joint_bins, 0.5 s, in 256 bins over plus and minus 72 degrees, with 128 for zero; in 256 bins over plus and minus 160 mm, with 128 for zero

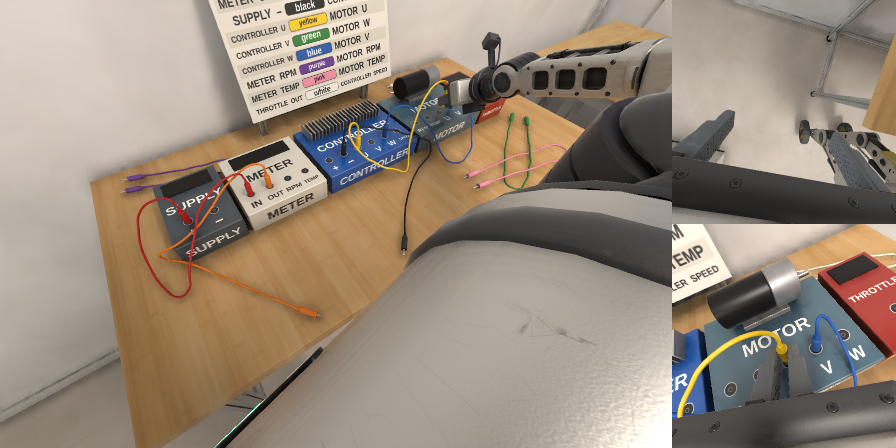R joints 91 101 -118 80 85 -13 12, 389 -699 95, 69 -32 -64, -42 -91 0, 11. L joints -25 66 52 127 84 -111 11, 294 429 216, 20 -3 -98, -15 -99 0, 110. Torso joints 475. Base. Head -43 54. Camera 93 -49 477, 43 -39 -81, -68 -73 0

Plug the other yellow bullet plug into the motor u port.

126 126 125 126 129 133 129 0 128 128 128 128 128 128 128 255 128 128 128 128 128 128
